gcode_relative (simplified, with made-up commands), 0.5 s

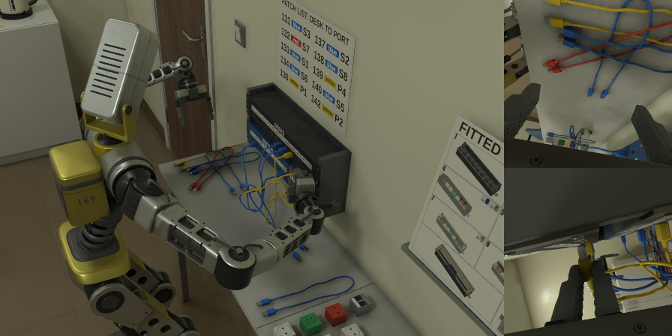R 516 -194 275, 35 94 -1, -2 0 -100, 12. L 431 382 185, -1 -53 -85, 100 -2 0, 100. Base. Camera -209 -1341 1245, 37 73 -57, 89 -45 0

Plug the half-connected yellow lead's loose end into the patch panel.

T1 G91 G1 X12.7 Y0.0 Z0.3 A0.0 B0.0 C0.0 S0.0
M100 (base) -0.3 0.1 0.0
